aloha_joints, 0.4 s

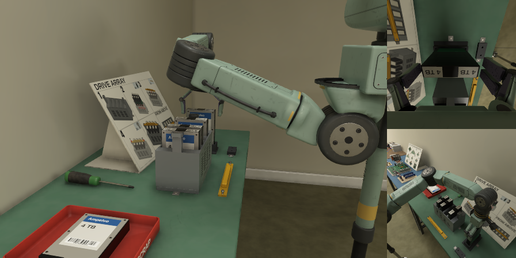R joints 2 110 86 86 70 96 0, 595 -405 135, -1 0 -100, -100 0 1, 120. Torso joints 607. Base. Camera 406 682 385, 19 -95 -27, -98 -20 1
[0.038, 1.927, 1.495, 1.497, 1.214, 1.668, 0.002, 1.00, 0.607, 0.000, 0.000, 0.000]

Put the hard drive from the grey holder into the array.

[0.038, 1.927, 1.495, 1.496, 1.214, 1.667, 0.003, 0.66, 0.607, 0.000, 0.000, 0.000]
